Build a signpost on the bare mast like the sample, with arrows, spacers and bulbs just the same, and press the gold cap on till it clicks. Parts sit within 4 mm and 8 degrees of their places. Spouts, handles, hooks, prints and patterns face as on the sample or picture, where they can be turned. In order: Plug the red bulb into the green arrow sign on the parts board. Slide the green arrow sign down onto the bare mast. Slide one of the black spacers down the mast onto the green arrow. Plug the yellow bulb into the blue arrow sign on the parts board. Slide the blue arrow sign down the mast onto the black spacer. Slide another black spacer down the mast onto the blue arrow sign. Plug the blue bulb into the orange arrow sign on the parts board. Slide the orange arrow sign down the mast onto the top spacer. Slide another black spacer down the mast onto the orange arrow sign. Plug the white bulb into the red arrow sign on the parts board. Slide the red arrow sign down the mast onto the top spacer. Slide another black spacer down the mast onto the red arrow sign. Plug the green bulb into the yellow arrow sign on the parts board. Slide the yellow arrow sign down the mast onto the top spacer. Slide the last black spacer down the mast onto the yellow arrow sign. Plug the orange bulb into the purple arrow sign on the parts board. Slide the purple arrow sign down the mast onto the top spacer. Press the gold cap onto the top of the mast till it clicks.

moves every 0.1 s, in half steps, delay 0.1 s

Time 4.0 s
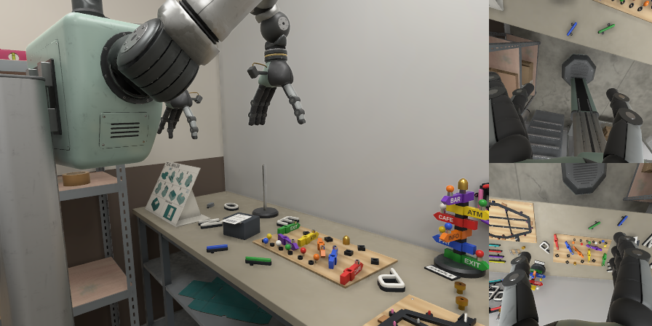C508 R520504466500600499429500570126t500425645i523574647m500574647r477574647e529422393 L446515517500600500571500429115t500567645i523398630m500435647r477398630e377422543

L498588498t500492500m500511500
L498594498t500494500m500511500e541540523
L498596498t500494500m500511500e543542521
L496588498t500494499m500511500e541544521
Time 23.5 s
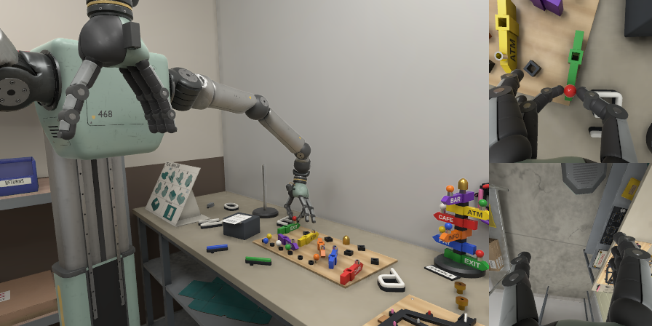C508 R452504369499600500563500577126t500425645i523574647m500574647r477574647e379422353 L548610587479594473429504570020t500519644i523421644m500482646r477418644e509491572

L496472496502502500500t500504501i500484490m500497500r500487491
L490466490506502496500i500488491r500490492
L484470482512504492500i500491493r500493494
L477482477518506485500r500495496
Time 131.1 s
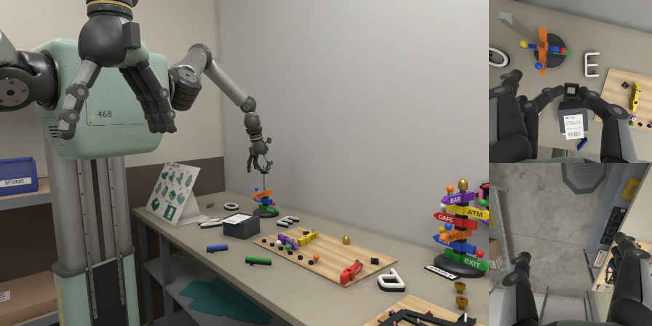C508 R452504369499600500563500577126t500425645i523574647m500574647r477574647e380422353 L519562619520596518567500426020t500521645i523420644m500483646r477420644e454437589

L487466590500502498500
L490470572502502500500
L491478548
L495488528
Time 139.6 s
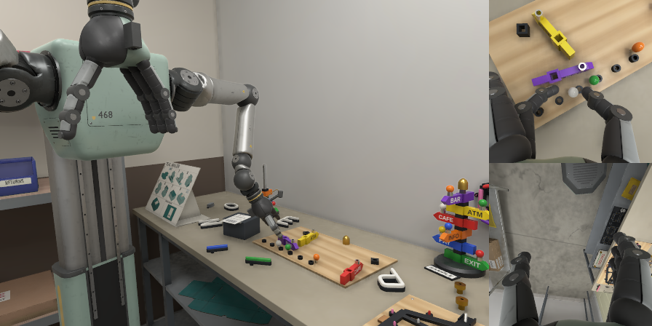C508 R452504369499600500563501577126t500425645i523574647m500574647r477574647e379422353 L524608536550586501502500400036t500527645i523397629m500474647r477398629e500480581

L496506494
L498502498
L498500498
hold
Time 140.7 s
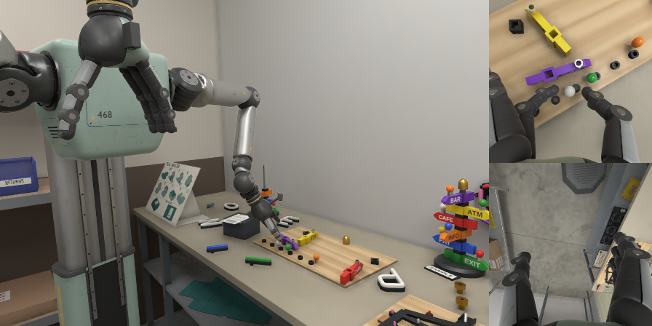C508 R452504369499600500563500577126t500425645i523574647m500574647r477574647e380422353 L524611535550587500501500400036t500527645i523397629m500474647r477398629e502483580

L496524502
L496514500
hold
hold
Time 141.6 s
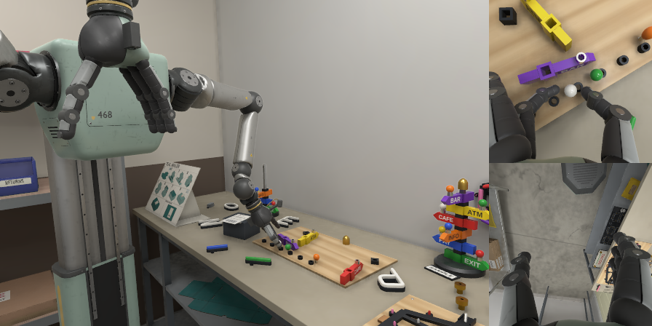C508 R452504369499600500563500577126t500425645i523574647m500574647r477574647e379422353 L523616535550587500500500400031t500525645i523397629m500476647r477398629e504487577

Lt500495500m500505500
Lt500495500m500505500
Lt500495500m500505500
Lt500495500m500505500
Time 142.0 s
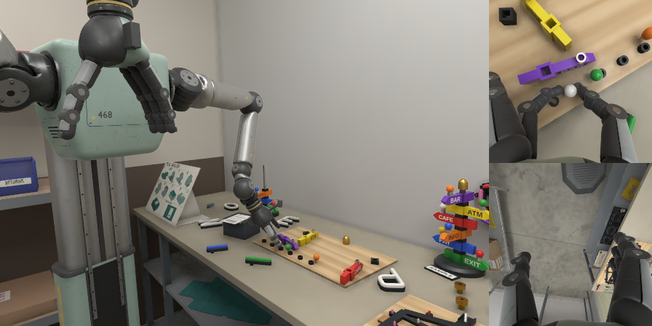C508 R452504369499600500563501577126t500425645i523574647m500574647r477574647e380422353 L523616535550587500500500400020t500519645i523397629m500482647r477398629e504487577

Lt500494498m500509497r500500501
Lt500482492i500503502m500528486r500504504
Lt500471483i500506505m500543471r500506505
Lt500468481i500506505m500546467r500508506
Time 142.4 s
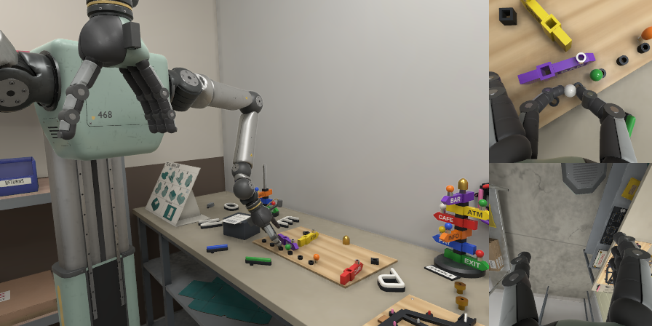C508 R452504369499600500563501577126t500425645i523574647m500574647r477574647e380422353 L523616535550587500500500400015t500517645i523398630m500484646r477398629e504487577

L496490500t500468481i500506505m500546467r500507505
L496476500i500506505r500507505
L498462498i500507505r500507504
L500452496502498500500i500507505r500507504
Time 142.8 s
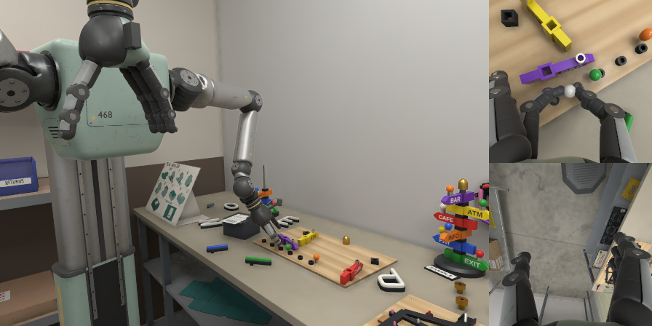C508 R452504369499600500563501577126t500425645i523574647m500574647r477574647e380422353 L523614535550587500500500400013t500515644i523405636m500485646r477407637e503486578

L506454490502494502500i500504503r500507504
L515466480500490502500i500503502r500507504
L529478465500486500500i500501500r500506503
L543486451502480500500r500507503
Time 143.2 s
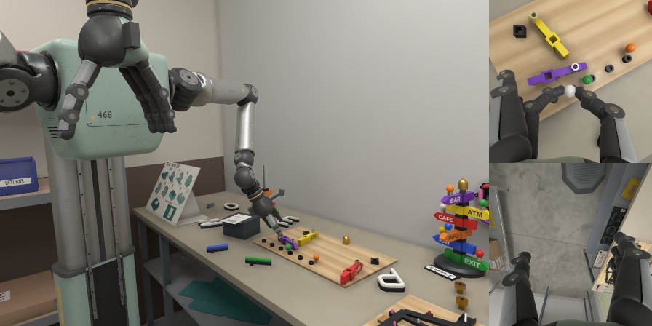C508 R451504369499600500563500577126t500425645i523574647m500574647r477574647e380422353 L525605533549587503505501400013t500515644i523411640m500485646r477415642e500479581

L552490443502476502500i500501501m500546466
L556490442502476502500i500505503r500503502
L556490442502476500500i500504502e562546428
L562492434502472500500i500499499
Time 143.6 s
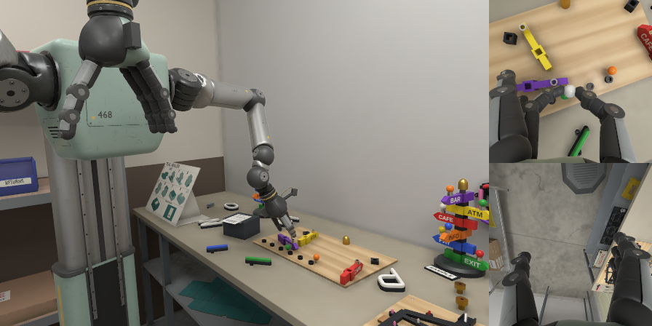C508 R452504369499600500563501577126t500425645i523574647m500574647r477574647e380422353 L536603521547587511520501402013t500515644i523412641m500485646r477422644e508487574

L574492426502468500500
L578494418502466502500
L580498414502466502500
L578502416502466500500
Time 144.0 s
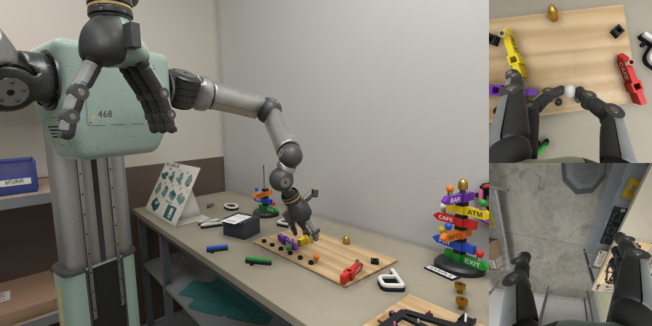C508 R452504369499600500563501577126t500425645i523574647m500574647r477574647e379422353 L552602505543588521542502409013t500515644i523416643m500485646r477422645e522497553

L576504416502466500500e538522365
L564506426502468500500e532502365
L556504438502474500500e521494381
L541504457502482500500e508502412
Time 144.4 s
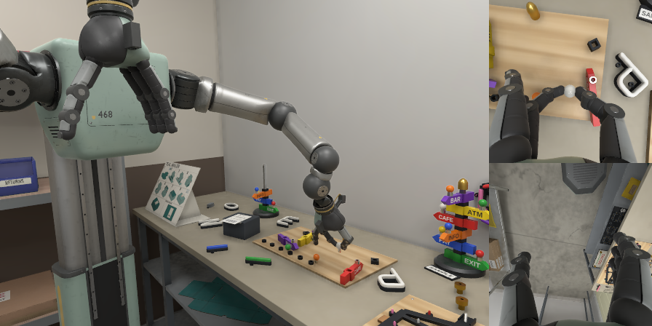C508 R452504369499600500563501577126t500425645i523574647m500574647r477574647e379422353 L569603488536588533563503422013t500515644i523416643m500485646r477422645e530501526

L523502477500488498500
L510502490500494498500
L504502496
L502500496502498500500
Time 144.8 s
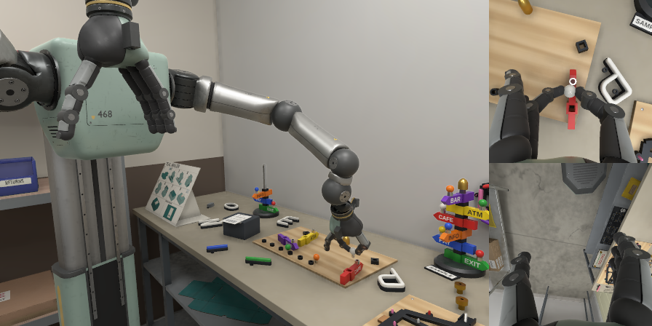C508 R452504369499600500563500577126t500425645i523574647m500574647r477574647e379422353 L575604481532587537571504429013t500515644i523416643m500485646r477422645e531502513

hold
L500498498
hold
hold
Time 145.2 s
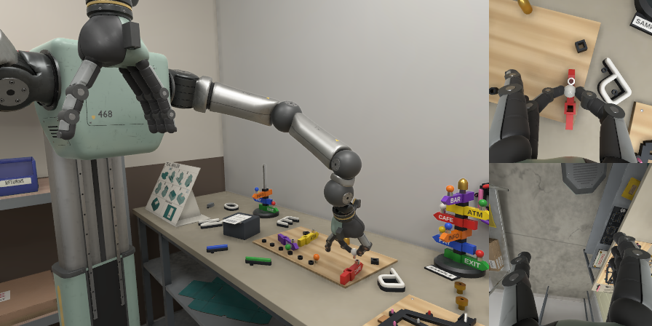C508 R452504369499600500563500577126t500425645i523574647m500574647r477574647e379422353 L576605480532587538571505430013t500515644i523416643m500485646r477422645e531502511

hold
hold
hold
hold
L502500506
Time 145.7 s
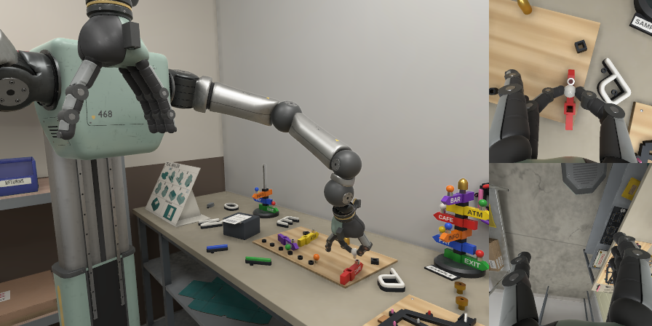C508 R452504369499600500563500577126t500425645i523574647m500574647r477574647e379422353 L576605480532587538571505430013t500515644i523416643m500485646r477422645e531502511

L508502512t500470483
L510504516
L508504516
L504506512
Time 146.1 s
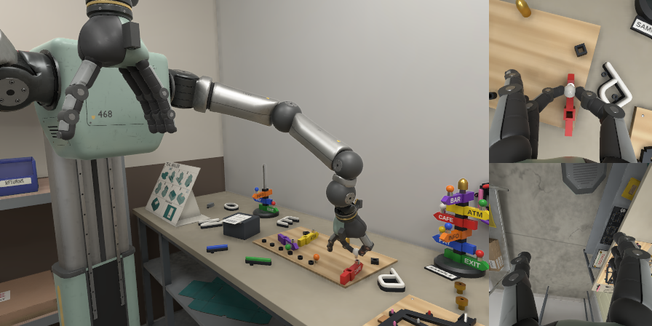C508 R452504369499600500563500577126t500425645i523574647m500574647r477574647e379422353 L578606483532587538571505430013t500515644i523416643m500485646r477422645e531502512

L502508506
L500512502
L498514500
hold
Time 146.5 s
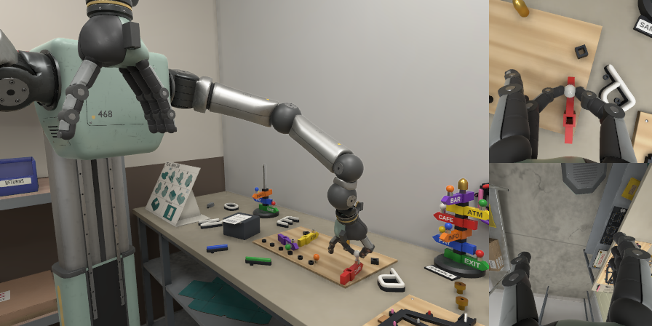C508 R452504369499600500563500577126t500425645i523574647m500574647r477574647e379422353 L579608484532587538571505430013t500515644i523416643m500485646r477422645e530503512

L496502500
hold
hold
L498508500
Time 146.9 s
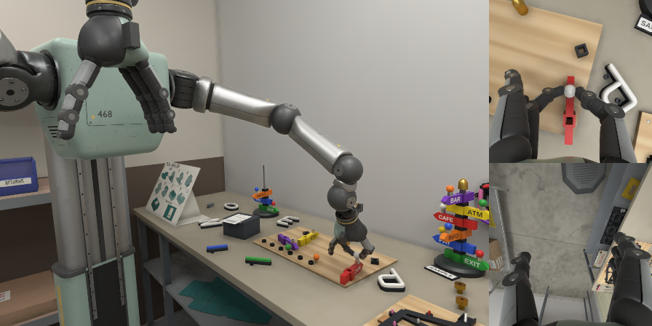C508 R451504369499600500563500577126t500425645i523574647m500574647r477574647e379422353 L579609484532587538571504430013t500515644i523416643m500485646r477422645e530504511

L498514500
L498512500
L496510502
hold
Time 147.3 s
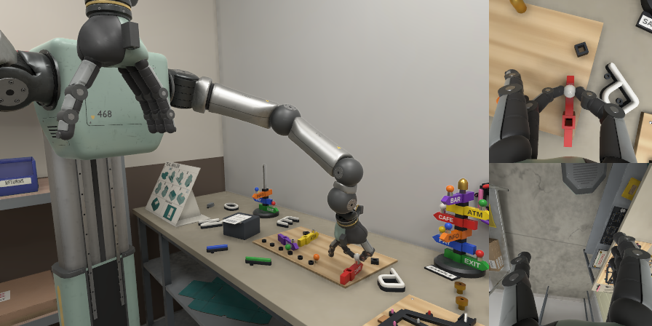C508 R451504369499600500563500577126t500425645i523574647m500574647r477574647e379422353 L579610484532587538571504430013t500515644i523416643m500484646r477422645e530505510

hold
L498504502t500477488i500496498m500538477
L498498500t500492497i500499499m500515495
Lt500501500i500501500m500500501
L498500500500500500500i500501501m500499500
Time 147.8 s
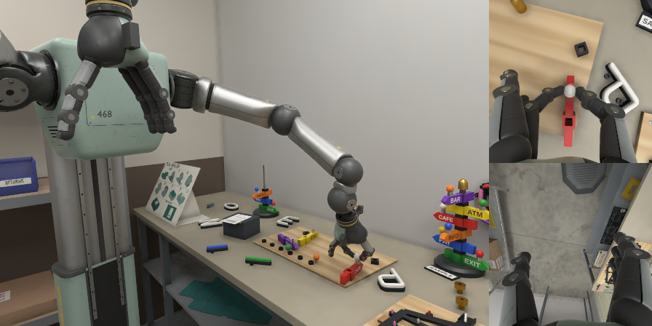C508 R452504369499600500563500577126t500425645i523574647m500574647r477574647e379422353 L579610484532587538571505430014t500516644i523415642m500484646r477422645e530505510

Lt500501500
Lm500500499
Lt500503500i500498499m500499499r500495498
L498496502t500508500i500492495m500495499r500489494
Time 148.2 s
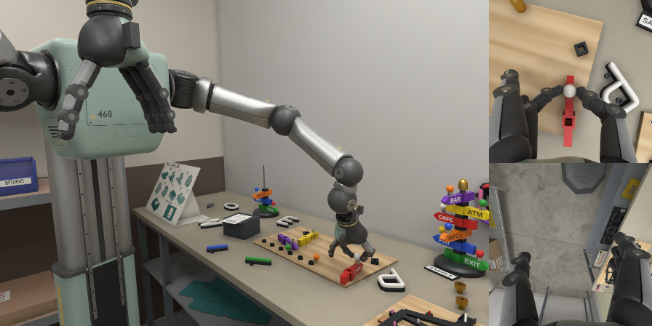C508 R452504369499600500563500577126t500425645i523574647m500574647r477574647e379422353 L579611483532587538571505430018t500517644i523415643m500481646r477422645e530505510

L496484502t500509501i500491494m500494500r500486492
L496474500t500506501i500488491m500496501r500484489
L490474492496500500500r500487491
L482482483494500502500i500496496r500490492
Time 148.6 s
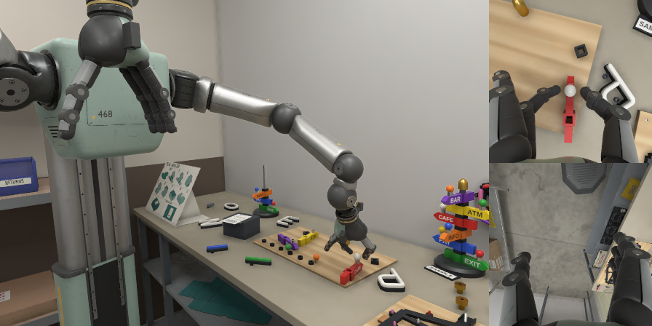C508 R452504369499600500563500577126t500425645i523574647m500574647r477574647e379422353 L579607483532587538571504430031t500525645i523405635m500476646r477406636e530503511

L469496469492498504500i500496496r500494495
L459508459492496506500i500496496
L451512455490496510500i500496496
L451512455488498510500r500499499
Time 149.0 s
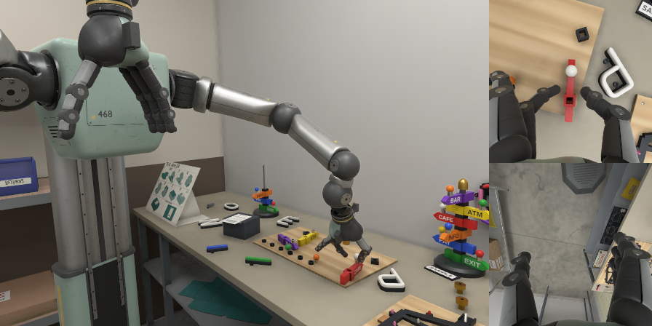C508 R452504369499600500563500577126t500425645i523574647m500574647r477574647e379422353 L572607476528590533572503431031t500525645i523404635m500476647r477398630e530503511

L463508467490498506500
L479506481492498504500
L490502490494500504500
L494502496496500502500
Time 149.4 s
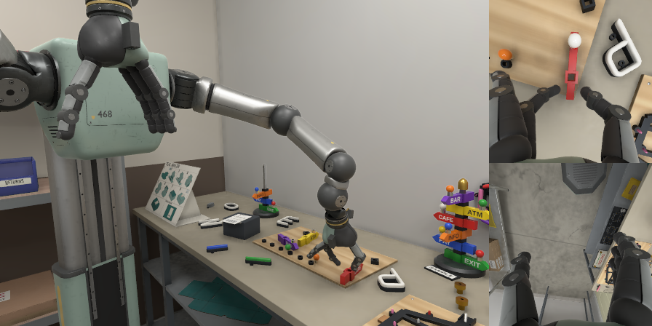C508 R451504369499600500563500577126t500425645i523574647m500574647r477574647e379422353 L565610469523594527573502432031t500525645i523404635m500476647r477398629e530505510

L496500498
hold
L496498500498500498500
hold
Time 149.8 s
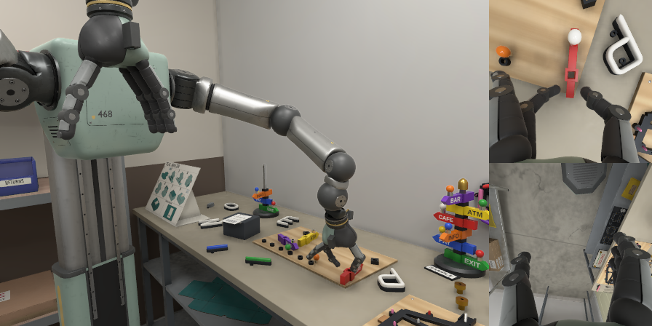C508 R452504369499600500563500577126t500425645i523574647m500574647r477574647e379422353 L565610469522594526573501432031t500525645i523404635m500476647r477398629e530505511

L498498502
hold
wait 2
L498506500
L498516500
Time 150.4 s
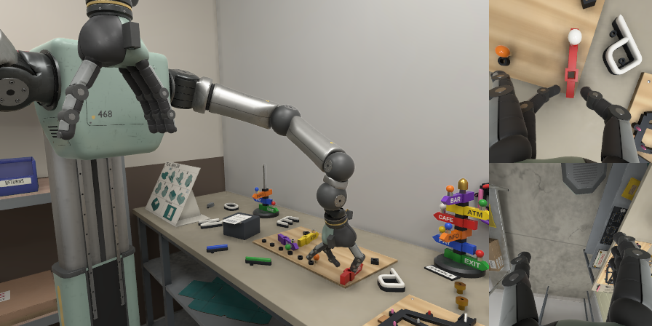C508 R452504369499600500563500577126t500425645i523574647m500574647r477574647e379422353 L565610469523594525573501432031t500525645i523404635m500476647r477398629e530505511

L498522502500500498500
L498522502
L498518500
L498514500
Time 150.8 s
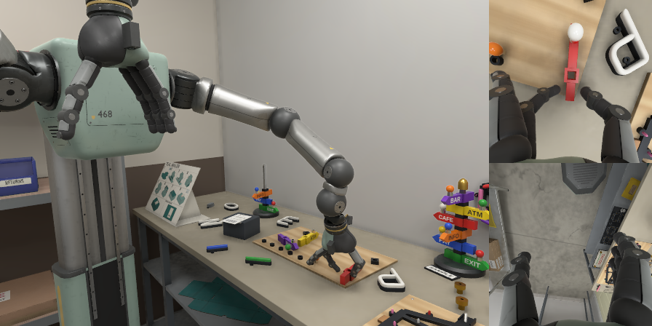C508 R452504369499600500563500577126t500425645i523574647m500574647r477574647e379422353 L565614469523594525573500432031t500525645i523404635m500476647r477398629e529507510

L498508500
hold
hold
hold
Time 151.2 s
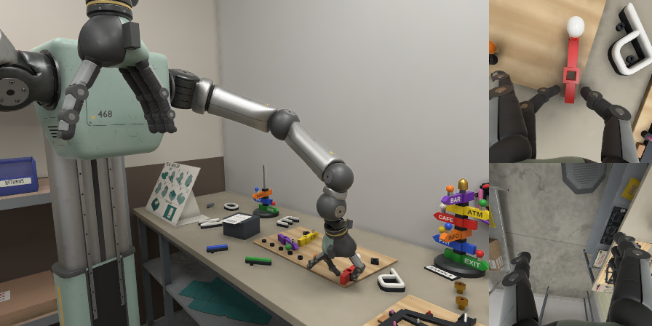C508 R452504369499600500563500577126t500425645i523574647m500574647r477574647e379422353 L565617469523594525573500432031t500525645i523404635m500476647r477398629e529508509

Lt500496500i500493494m500504500
Lt500495500m500506500
Lt500495500
Lt500495500m500506500
Lt500495500m500506500
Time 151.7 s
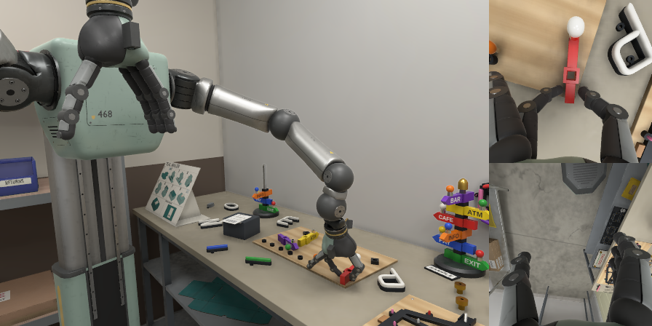C508 R452504369499600500563500577126t500425645i523574647m500574647r477574647e379422353 L565617469523594525573500432022t500521645i523400631m500481647r477398629e529508509

Lt500495500m500506500
Lt500495500m500506500
Lt500495500m500506500
Lt500493497i500499499m500511495r500501501
